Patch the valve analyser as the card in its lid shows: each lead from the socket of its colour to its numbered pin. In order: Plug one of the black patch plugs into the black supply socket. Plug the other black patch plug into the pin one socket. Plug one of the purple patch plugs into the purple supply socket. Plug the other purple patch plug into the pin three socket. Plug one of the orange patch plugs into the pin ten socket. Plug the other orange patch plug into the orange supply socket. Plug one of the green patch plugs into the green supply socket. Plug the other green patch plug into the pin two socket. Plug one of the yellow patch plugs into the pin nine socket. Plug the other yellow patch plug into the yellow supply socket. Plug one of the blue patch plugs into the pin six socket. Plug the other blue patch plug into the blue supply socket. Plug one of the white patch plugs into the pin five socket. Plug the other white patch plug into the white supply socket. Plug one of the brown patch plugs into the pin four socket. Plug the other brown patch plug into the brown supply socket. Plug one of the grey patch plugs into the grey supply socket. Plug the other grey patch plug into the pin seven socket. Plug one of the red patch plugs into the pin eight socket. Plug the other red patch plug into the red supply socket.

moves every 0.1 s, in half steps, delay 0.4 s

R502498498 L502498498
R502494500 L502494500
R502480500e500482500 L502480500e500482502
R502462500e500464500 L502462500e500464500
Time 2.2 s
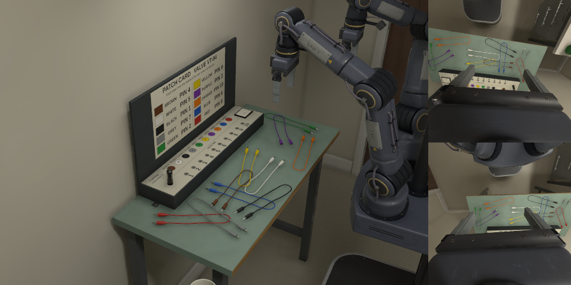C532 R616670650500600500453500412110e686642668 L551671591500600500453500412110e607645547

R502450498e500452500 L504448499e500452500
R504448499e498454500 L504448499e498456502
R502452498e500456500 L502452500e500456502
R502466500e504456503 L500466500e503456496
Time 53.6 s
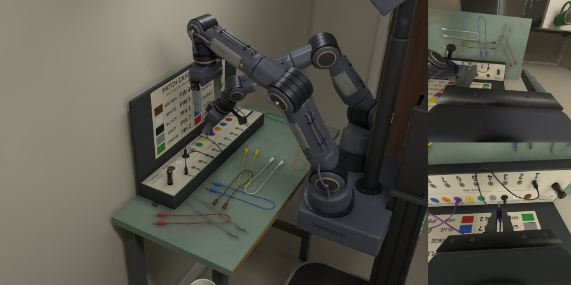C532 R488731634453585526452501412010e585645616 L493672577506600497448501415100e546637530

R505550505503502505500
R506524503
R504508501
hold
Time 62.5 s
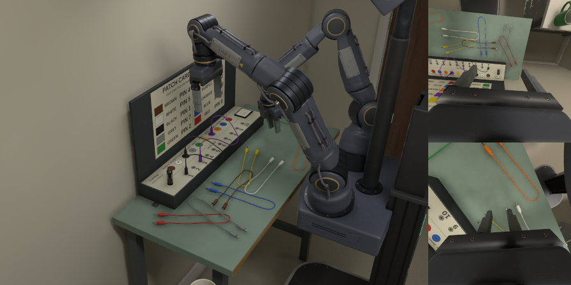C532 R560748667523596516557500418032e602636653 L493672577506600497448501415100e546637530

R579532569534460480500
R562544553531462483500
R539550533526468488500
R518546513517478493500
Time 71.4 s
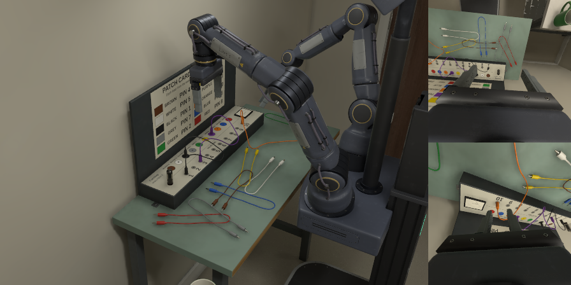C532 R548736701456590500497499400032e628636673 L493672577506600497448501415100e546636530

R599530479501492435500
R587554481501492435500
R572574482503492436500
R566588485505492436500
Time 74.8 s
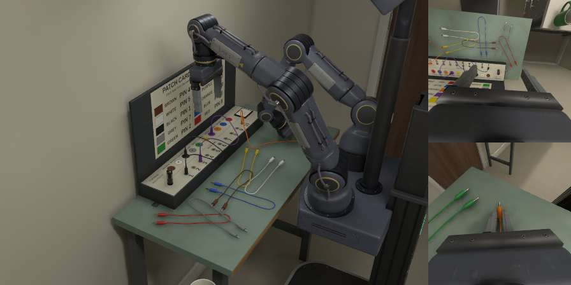C532 R595776691576564508511500401011e576665673 L493672577506600497448501415100e546636530

R407428500499518540500
R392438501501518543500
R388442501503518543500
R386448500504518545500
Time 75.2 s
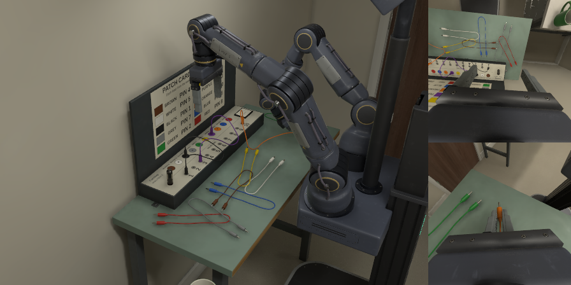C532 R591765691567574504506500400011e587653672 L493672577506600497448501415100e546636530

R382452500504518545500
R380456499506520546500
R378460499509518544500
R378460501510518544500
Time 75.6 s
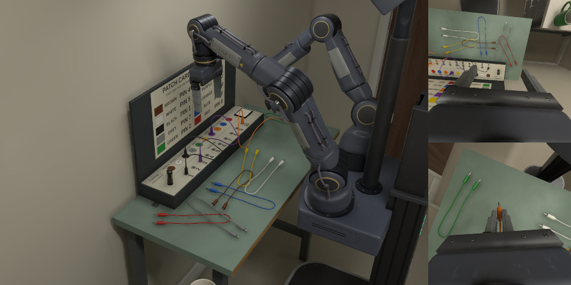C532 R570751691542591497493501400011e598644670 L493672577506600497448501415100e546636530

R376458501510518544500
R378458501512520545500
R378460503514520545500
R382466504516520546500
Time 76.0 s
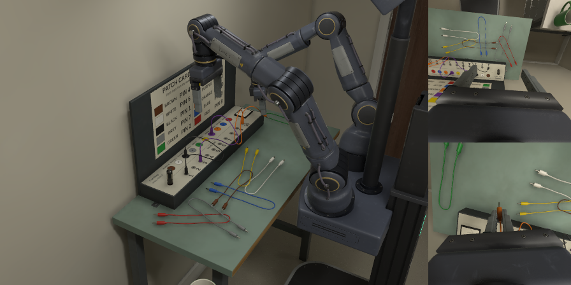C532 R546742691512599498479500402011e601642668 L493672577506600497448501415100e546636530

R386478504520520546500
R416524504522520547500
R453572502523520545500
R486592502520516536500
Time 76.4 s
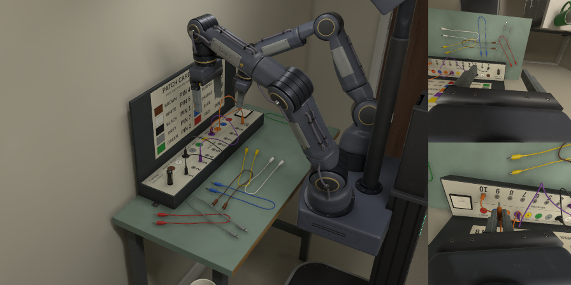C532 R520734691481598507466500406011e598642665 L493672577506600497448501415100e546636530

R498586500516512527500
R506568501509506516500
R506550501
R506526501
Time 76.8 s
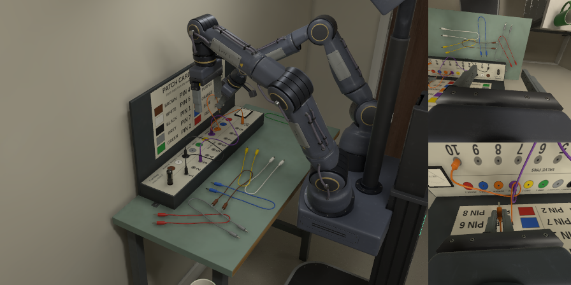C532 R502737692454585525453500412011e591643658 L493672577506600497448501415100e546636530

hold
hold
hold
hold
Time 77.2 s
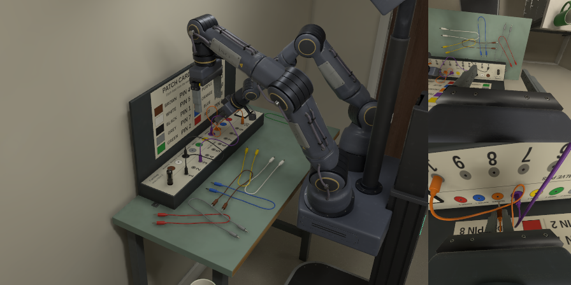C532 R501752692445576533448500415011e579649647 L493672577506600497448501415100e546636530

hold
R502506502
R502516502
R504522503
R504524501
R504526501
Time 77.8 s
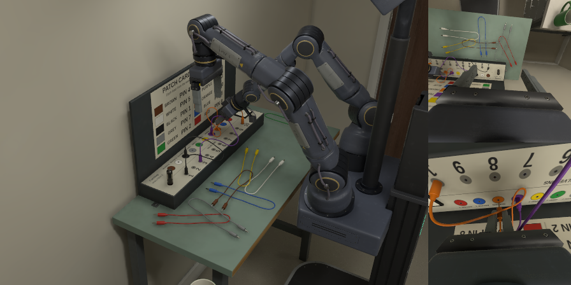C532 R501753692445577533448500414011e579649647 L493672577506600497448501415100e546636530

R504530499500502500500
R504532499
R506536499
R506536499
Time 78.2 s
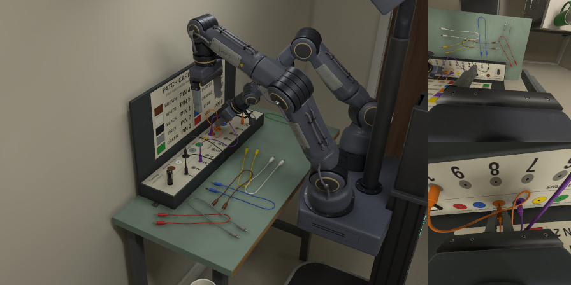C532 R501756692444576533448500414011e576651646 L493672577506600497448501415100e546636530

R506526499
R504508499497500493500
R504496501
R504494501
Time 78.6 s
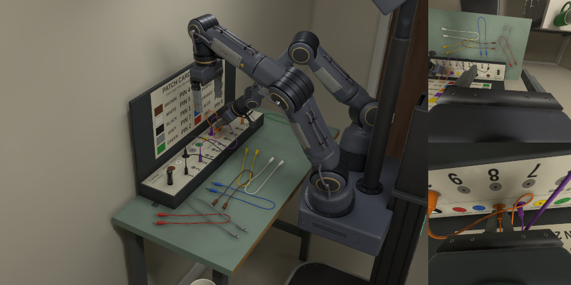C532 R501759692443574535448500415011e574654644 L493672577506600497448501415100e546636530

hold
hold
hold
R504494501500500500513
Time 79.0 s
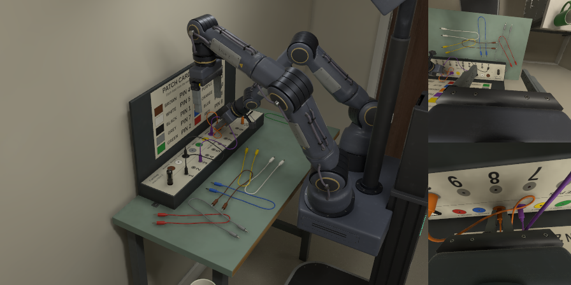C532 R501760692444576534448500415011e574653645 L493672577506600497448501415100e546637530

hold
hold
R504496499
R504498499
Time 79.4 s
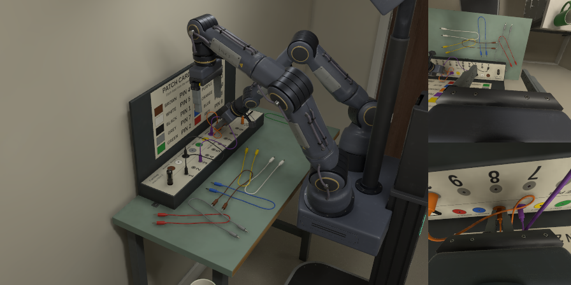C532 R501759692445576534448500415011e574653646 L493672577506600497448501415100e546636530

R509488493
R520472487
R534450480498500498500
R545436475497502495508
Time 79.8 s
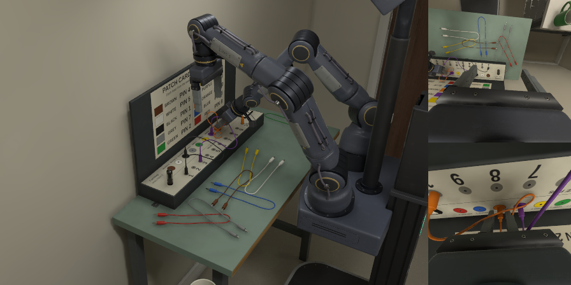C532 R502759692445576534448500415024e575653646 L493672577506600497448501415100e546636529

R543424475493502491500
R538418478491504484500
R539410488484506473500
R546412494476508463500
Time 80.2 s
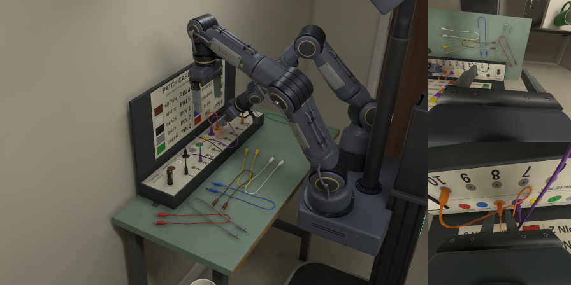C532 R506752690446577533448500415024e580648644 L493672577506600497448501415100e546636530

R573450511471508458500
R599500524471508458500
R616532534471508458500
R616542534470508460500
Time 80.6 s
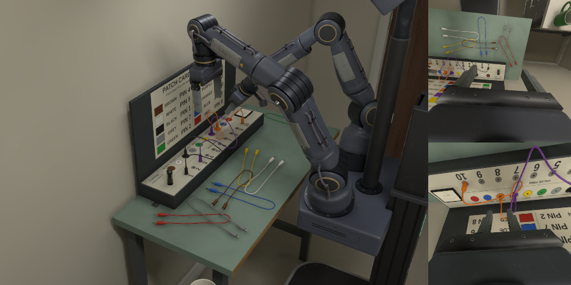C532 R514735686458586528445501416032e595637647 L493672577506600497448501415100e546636530

R614542532472508465500
R614542532472508465500
R614540532472508465500
R612540532470508464500
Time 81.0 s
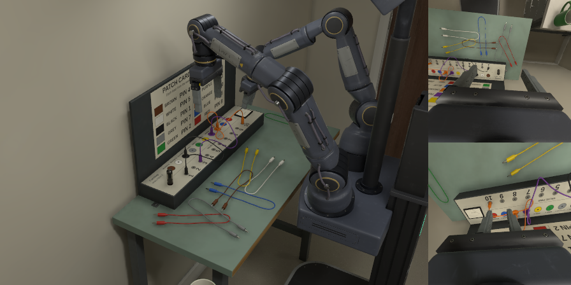C532 R534735691486598511441501420032e604636657 L493672577506600497448501415100e546636530

R612538532470508464500
R612538532470508464500
R614538534472508465500
R612536532471508467500
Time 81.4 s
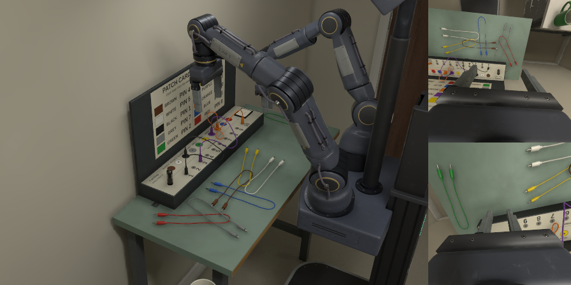C532 R557743697511599491436500423032e604639666 L493672577506600497448501415100e546636530

R610534531469508466500
R606536531469508468500
R585544525471506470500
R562552517476506475500
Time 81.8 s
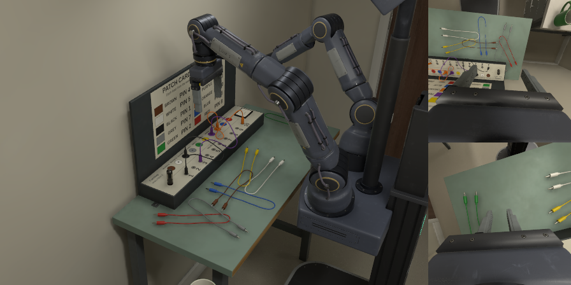C532 R579751704533589470432500427032e601647677 L493672577506600497448501415100e546636530

R531550507483504483500
R512540500490502490500
R502524498495500495500
R500508498
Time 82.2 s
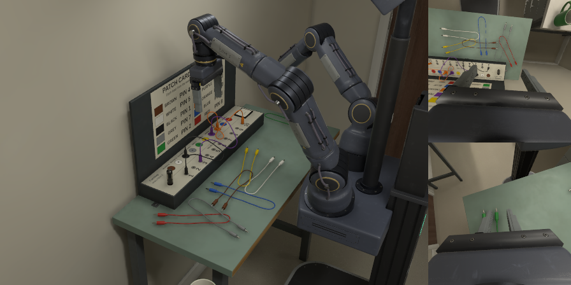C532 R598760710549571450428500430032e597660689 L493672577506600497448501415100e546636530

hold
R500498498
hold
hold
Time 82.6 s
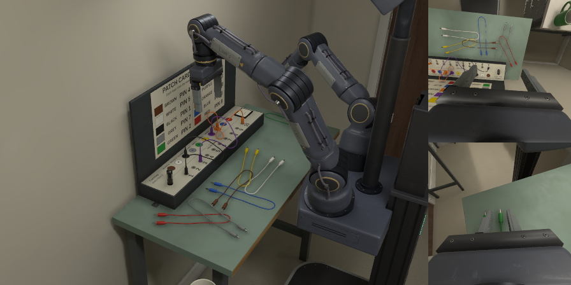C532 R601767711553564444427500431032e593672695 L493672577506600497448501415100e546636530

R500498498
R498498498
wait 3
R502508498500500500492
R502516498500498500500
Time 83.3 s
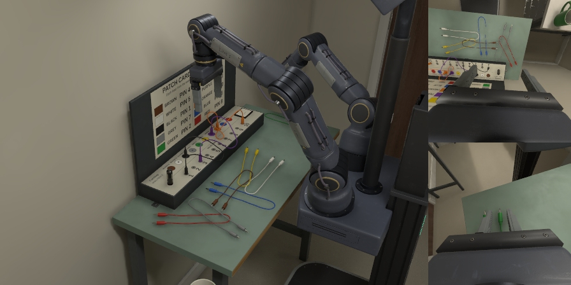C532 R600767711553564444427500431032e593672695 L493672577506600497448501415100e546636530

R502528498500496500500
R502534498500494500500
R504532499
R504524499500496500500
R502512500
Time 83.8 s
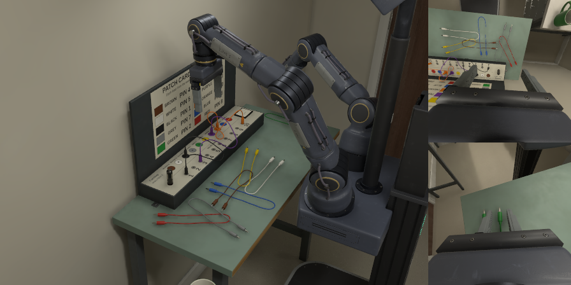C532 R600769711553564445428500431031e592673695 L493672577506600497448501415100e546636530

R500506498
hold
hold
R502500498500500502476
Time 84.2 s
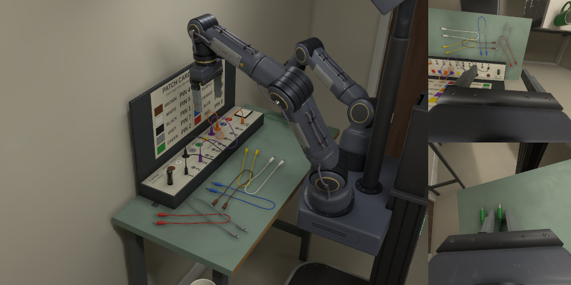C532 R601775710555564446430500429024e591677697 L493672577506600497448501415100e546636530

hold
hold
hold
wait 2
R500492498502500502500
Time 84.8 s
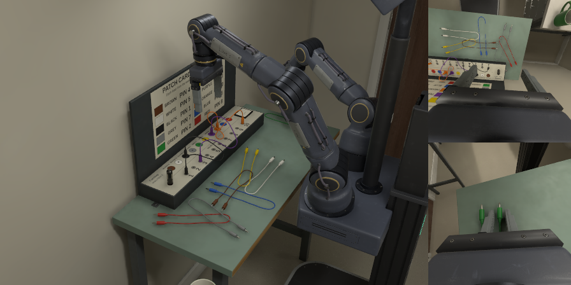C532 R601776711555564446430500428019e591678697 L493672577506600497448501415100e546636530

R500476498505500505500
R493450491510498510500
R484428477516496515500
R467422454519496520500
R449432432519496520500e523402427
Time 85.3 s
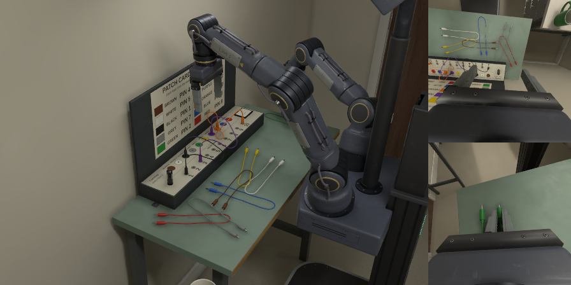C532 R601775711554565447430500428010e591677697 L493672577506600497448501415100e546636530

R437444418519496520500e521416425
R434452415517496519500e525430429
R434452413517498521500
R434450413517498521500
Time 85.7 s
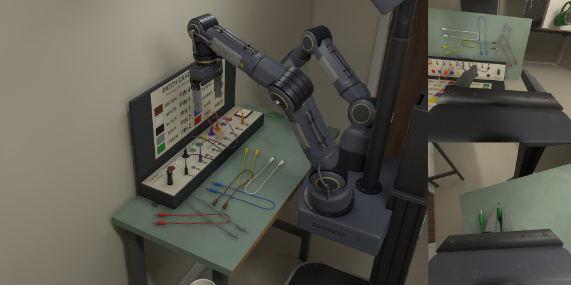C532 R597763706549575455432500427010e596660689 L493672577506600497448500415100e546636530

R436450416517496521500
R434450415517496519500
R432450413517496521500
R432450413517496521500
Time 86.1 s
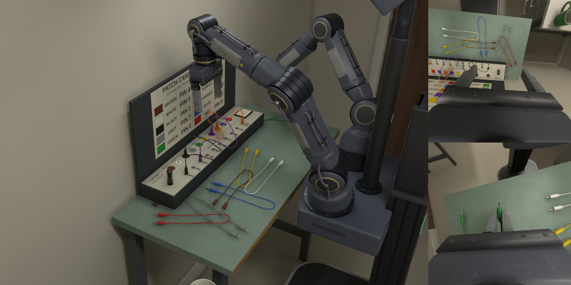C532 R584753689538586467434500425010e601645674 L493672577506600497448501415100e546637530

R434450415517496521500
R435450418515496521500
R434448415517496521500
R432448415517496521500
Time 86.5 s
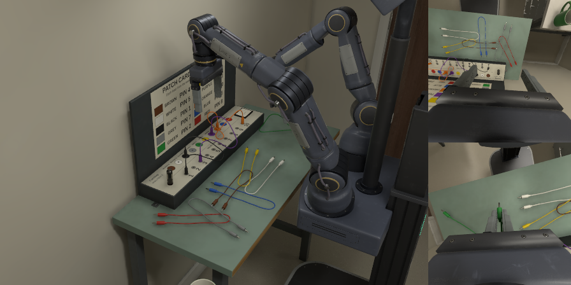C532 R570743672526594479436501423010e609636662 L493672577506600497448501415100e546637530

R429450417516496523500
R422454421516496525500
R410464435520496528500
R396478455523494530500
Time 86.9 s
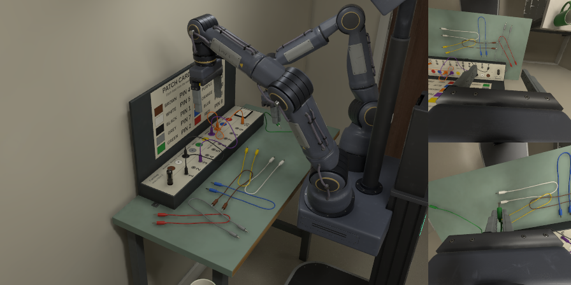C532 R556733655512599491438500422010e614631653 L493672577506600497448501415100e546637530

R387498484523494532500
R384516512521494532500
R390534540519496530500
R397544557518496527500
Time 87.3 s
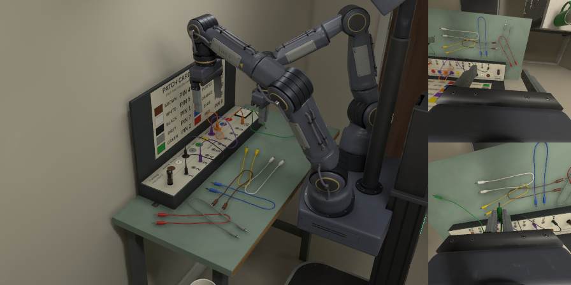C532 R540723639495600504440500420010e612630645 L493672577506600497448501415100e546637530

R405548565518496525500
R407550569518494525500
R407552569516494525500
R408552571516496525500
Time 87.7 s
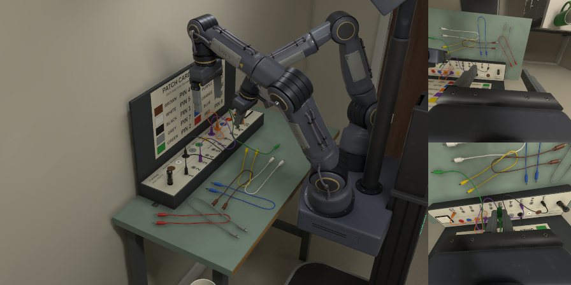C532 R516726639474595518443500418010e600634636 L493672577506600497448501415100e546637530

R420556563514496525500
R445564547513496520500
R468564531510498514500
R489554516505500507500
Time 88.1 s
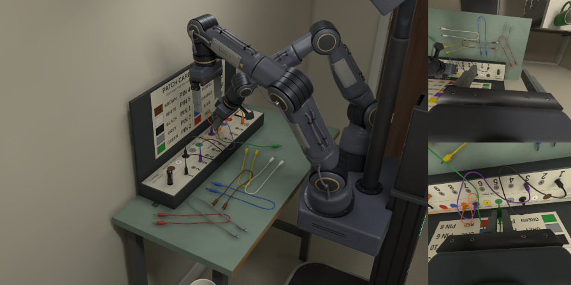C532 R496736651458587527446500416010e587642633 L493672577506600497448501415100e546637530

R501534508
R505516505
hold
hold
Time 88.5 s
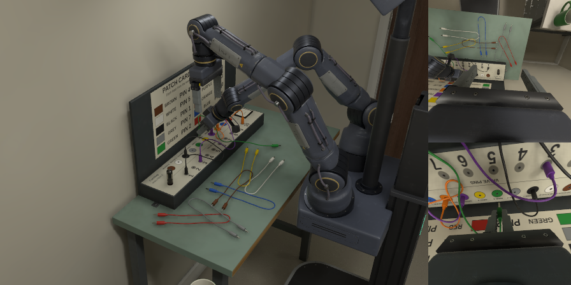C532 R483748660446578533448500415010e574653628 L493672577506600497448501415100e546637530

hold
hold
hold
R504498503
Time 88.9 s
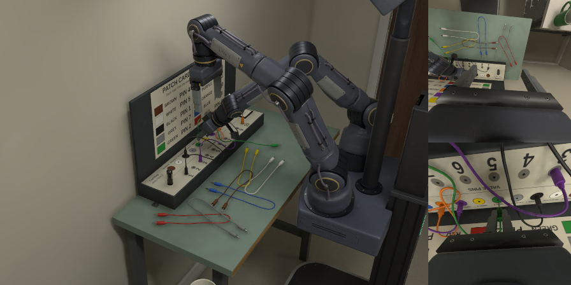C532 R483753661445577533448500415010e571656626 L493672577506600497448501415100e546637530

R506498503
hold
hold
hold
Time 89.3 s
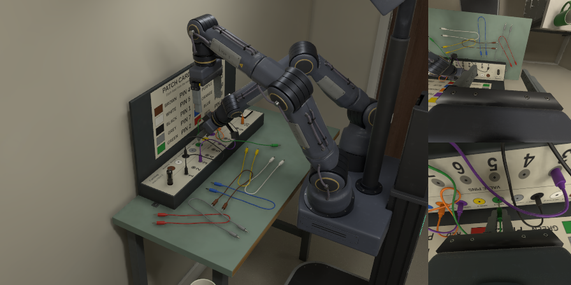C532 R483753661445577533448500415010e572656626 L493672577506600497448501415100e546637530

R500506500502500502500
R500514502
R500518502
R502516502
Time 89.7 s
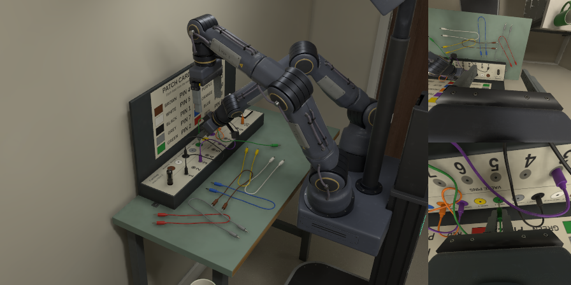C532 R483753661445577533448500415010e572655626 L493672577506600497448501415100e546637530

R502510500
hold
hold
R504510501
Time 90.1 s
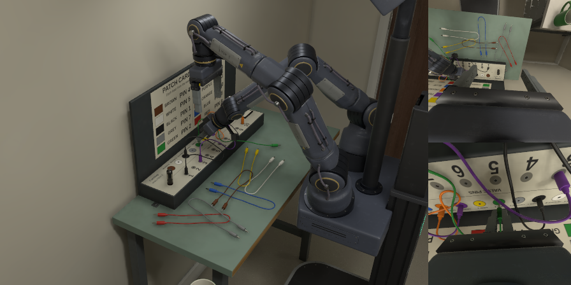C532 R483755661445576534448500415010e570657624 L493672577506600497448501415100e546637530

R504518501
R504524501
R504524499
R504528499
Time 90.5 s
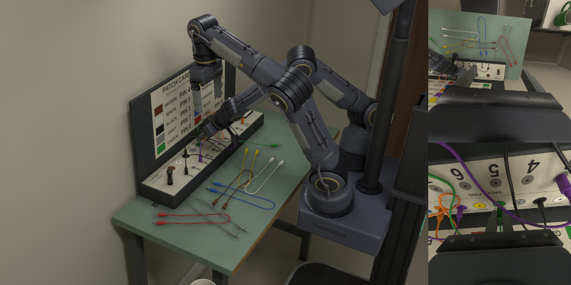C532 R483756662445576534448500415010e570658624 L493672577506600497448501415100e546637530

R504528499
hold
R504526501
R504514501
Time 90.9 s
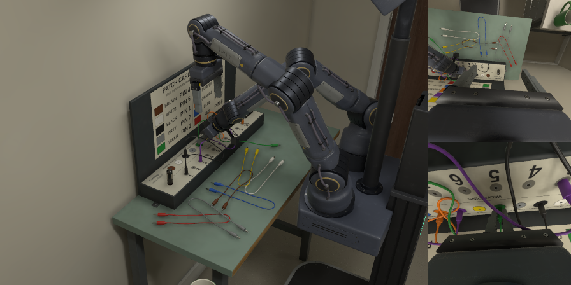C532 R483759662444575534448500415010e568660622 L493672577506600497448501415100e546637530

R502502500
R502500500
hold
hold
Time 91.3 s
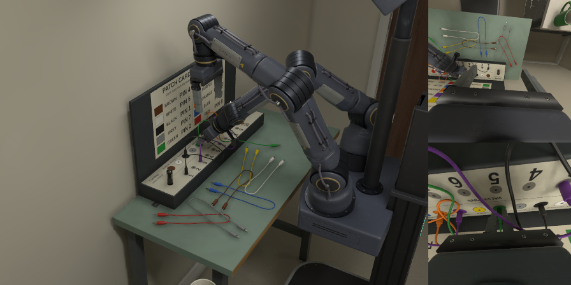C532 R483759661443574535448500415010e568661620 L493672577506600497448501415100e546637530

R502500500500500500514
hold
hold
hold
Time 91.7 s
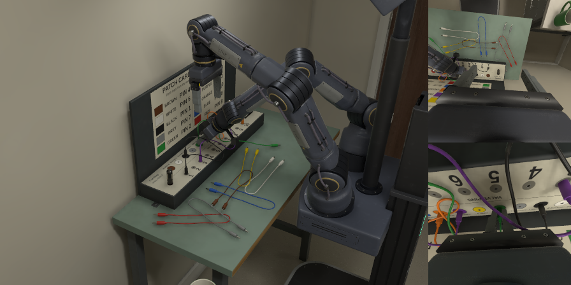C532 R483759662445576534448500415010e569660622 L493672577506600497448501415100e546637530

hold
hold
R509490497
R516478493498500498500
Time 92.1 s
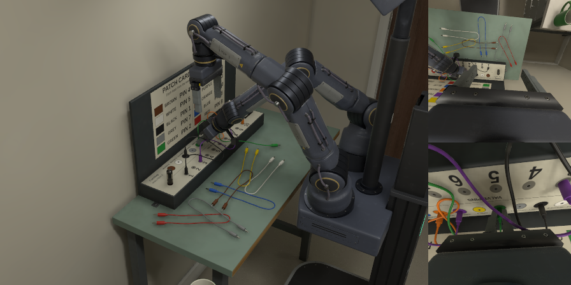C532 R483759661445576534448500415015e568660622 L493672577506600497448501415100e546637530

R527458484498498498500
R538440478498498498500
R545426473497496495508
R543418477494494489500
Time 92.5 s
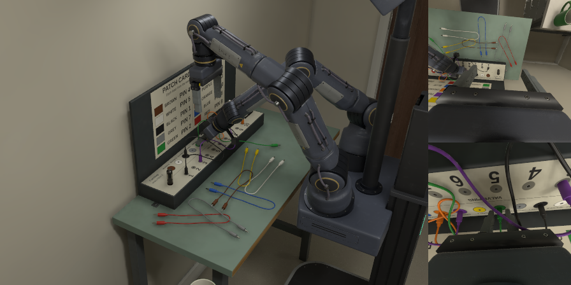C532 R483758661445576534448500415024e569660622 L493672577506600497448501415100e546637530

R538412482488488478500
R536406492482482464500
R553420509479476458500
R583458525478472453500
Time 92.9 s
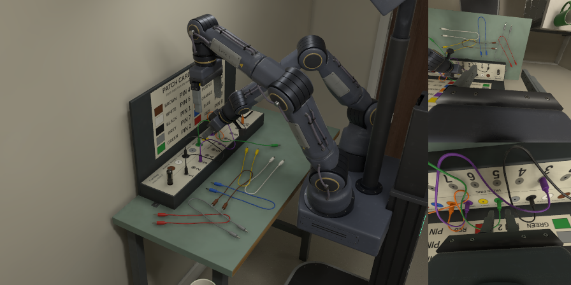C532 R491746656446578531450500414024e577650624 L493672577506600497448501415100e546637530

R609494537480472450500
R620508545483474448500
R621508550485474449500
R621506550489474449500
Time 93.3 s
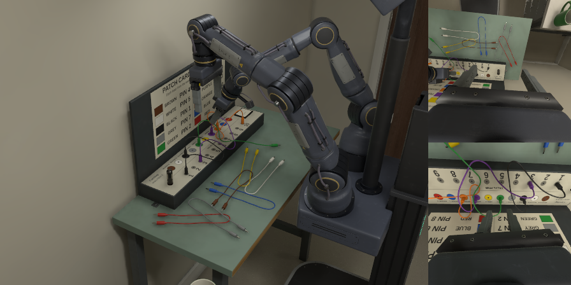C532 R500730656464592516462501408032e590640645 L493672577506600497448501415100e546637530

R621514550491474448500
R618530547493474446500
R608552543495474446500
R595572537497474447500
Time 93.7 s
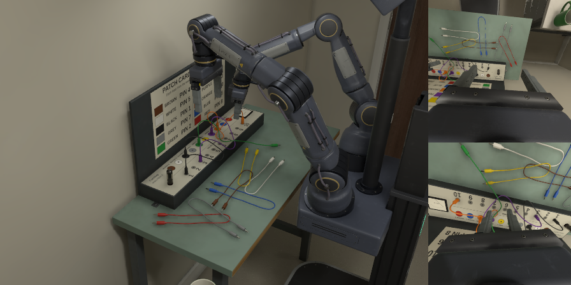C532 R523731665496600501480500402032e596640659 L493672577506600497448501415100e546637530

R584586533501476449500
R572592531502476452500
R562590527504478456500
R545586520505480462500
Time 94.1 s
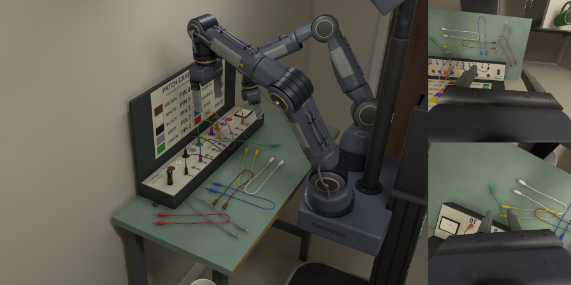C532 R545738674532595500499500400032e595643664 L493672577506600497448501415100e546637530

R529572511505484472500
R511554504505490483500
R504534501504496490500
R500514500
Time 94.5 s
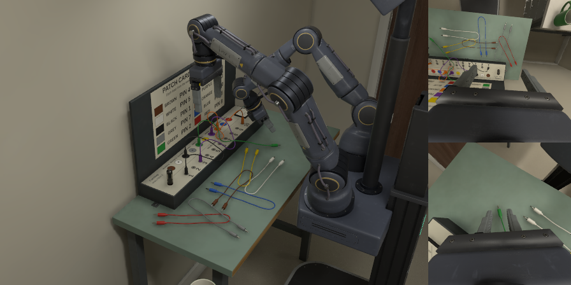C532 R559757680561579508515499401032e582654667 L493672577506600497448501415100e546637530

hold
hold
hold
hold
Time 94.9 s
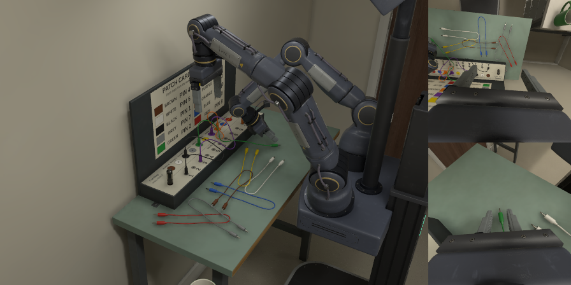C532 R561767681569571514521500402032e572665666 L493672577506600497448501415100e546637530

R502500498
R500500498
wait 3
R504504499500494500492
R504514499500490500500
